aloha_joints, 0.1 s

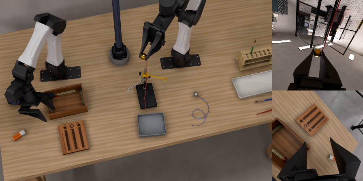R joints -34 -14 126 52 61 83, 337 -344 125, 46 27 -85, 84 -45 31, 75. L joints 41 -6 52 47 94 2, 345 70 525, 80 -59 -5, 59 80 -3, 24. Camera 1253 -72 1922, -48 6 -88, 12 99 0
[0.708, -0.107, 0.904, 0.826, 1.641, 0.031, 0.31, -0.601, -0.238, 2.207, 0.915, 1.067, 1.449, 1.00]

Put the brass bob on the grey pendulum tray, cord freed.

[0.645, -0.077, 0.908, 0.863, 1.645, 0.040, 0.18, -0.601, -0.238, 2.207, 0.915, 1.067, 1.449, 1.00]
